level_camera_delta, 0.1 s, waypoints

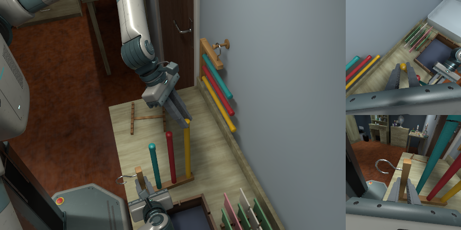R -163 917 521, -32 45 83, 93 0 36, 19. L 0 676 591, 46 87 -18, -39 1 -92, 21. Base. Camera 1029, -4 74 67, 100 6 0

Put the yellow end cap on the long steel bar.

R500500500499499499481 L500502500500500500479 B500499500
